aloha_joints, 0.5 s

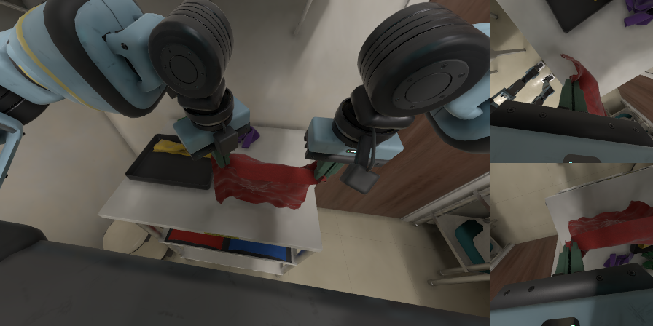R joints 128 35 -83 124 100 -96 91, 392 -112 258, 15 0 -99, 1 100 0, 2. L joints 127 31 -82 121 99 -97 -44, 397 91 258, 14 0 -99, 70 -71 10, 2. Torso joints 432. Base. Head 8 50. Camera 177 11 518, 64 9 -76, 15 -99 0
[2.215, 0.533, -1.428, 2.107, 1.729, -1.696, -0.773, 0.02, 2.237, 0.607, -1.444, 2.161, 1.742, -1.676, 1.581, 0.02, 0.432, 0.000, 0.000, 0.000, 0.146, 0.867]

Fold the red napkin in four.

[2.151, 0.534, -1.502, 2.058, 1.650, -1.634, -0.831, 0.00, 2.165, 0.605, -1.515, 2.106, 1.662, -1.625, 1.522, 0.00, 0.432, 0.000, 0.000, 0.000, 0.146, 0.867]
